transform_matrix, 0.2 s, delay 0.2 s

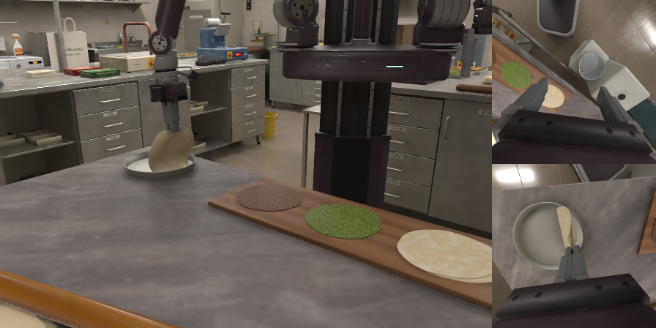R 211 -506 127, 5 8 -100, 43 90 10, 3. L 341 234 302, 0 0 -100, 0 100 0, 94. Base. Camera 1292 -108 408, -93 -17 -32, -18 98 -1
right matrix: -0.901 0.431 0.049 0.211 0.434 0.897 0.085 -0.506 -0.008 0.098 -0.995 0.127; gripper: 0.003
left matrix: -1.000 0.000 -0.002 0.341 0.000 1.000 0.000 0.234 0.002 0.000 -1.000 0.302; gripper: 0.094
base: 0.000 0.000 0.000

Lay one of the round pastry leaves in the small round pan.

right matrix: -0.901 0.431 0.048 0.182 0.433 0.898 0.076 -0.564 -0.010 0.090 -0.996 0.079; gripper: 0.000
left matrix: -1.000 0.000 -0.002 0.341 0.000 1.000 0.000 0.233 0.002 0.000 -1.000 0.302
base: 0.000 0.000 0.001
